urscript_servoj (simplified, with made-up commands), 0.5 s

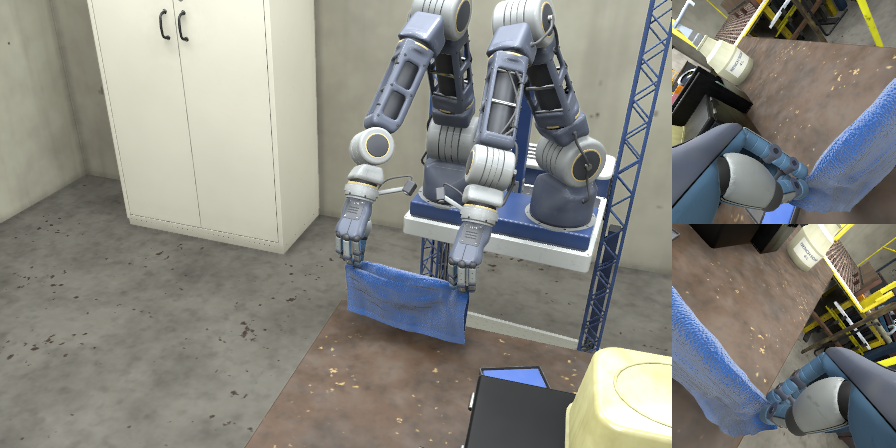R joints -1 20 -10 118 48 12 -53, 695 -170 962, -5 0 -100, 100 3 -5, 0, tips 12 30 105, 15 43 105, 4 42 105, -11 38 102. L joints -45 26 -39 116 40 12 -22, 697 31 962, -5 0 -100, -100 -2 5, 0, tips 13 -31 105, 22 -40 105, 3 -41 105, -11 -38 102. Torso joints 503. Camera 1666 267 1618, -79 -39 -48, -44 90 -1
right: servoj([-0.0167, 0.3573, -0.1728, 2.0574, 0.8392, 0.2021, -0.9336])
right: rq_move(255)
right: set_thumb([0.012, 0.030, 0.105])
right: set_index([0.015, 0.043, 0.105])
right: set_middle([0.004, 0.042, 0.105])
right: set_ring([-0.011, 0.038, 0.102])
left: servoj([-0.7789, 0.4502, -0.6766, 2.0251, 0.6943, 0.2064, -0.3837])
left: rq_move(255)
left: set_thumb([0.013, -0.031, 0.105])
left: set_index([0.022, -0.040, 0.105])
left: set_middle([0.003, -0.041, 0.105])
left: set_ring([-0.011, -0.038, 0.102])
set_torso([0.503])

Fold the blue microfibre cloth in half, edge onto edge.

right: servoj([-0.0267, 0.3531, -0.1867, 2.0583, 0.8263, 0.2090, -0.9219])
right: set_thumb([0.015, 0.051, 0.097])
right: set_index([0.016, 0.031, 0.100])
right: set_middle([0.004, 0.038, 0.103])
right: set_ring([-0.011, 0.039, 0.102])
left: servoj([-0.7911, 0.4495, -0.6927, 2.0246, 0.6945, 0.2165, -0.3814])
left: rq_move(254)
left: set_thumb([0.014, -0.051, 0.097])
left: set_index([0.016, -0.030, 0.100])
left: set_middle([0.004, -0.037, 0.103])
